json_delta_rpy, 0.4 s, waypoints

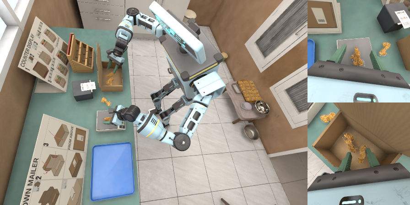R 514 -218 79, 48 32 -82, 56 -83 1, 45. L 642 137 90, 58 -41 -70, -58 -82 0, 72. Base. Camera 674 515 987, -34 -37 -87, -90 40 18

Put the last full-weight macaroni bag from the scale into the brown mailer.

{"right": {"position": {"x": -9.9, "y": -7.0, "z": 38.0}, "rotation": {"roll": 0.0, "pitch": 0.1, "yaw": 0.1}}, "left": {"position": {"x": -0.1, "y": 0.6, "z": 26.0}, "rotation": {"roll": 0.0, "pitch": 0.1, "yaw": 0.0}}, "base": {"forward": 0.0, "left": 0.2, "turn_left": 0.0}}
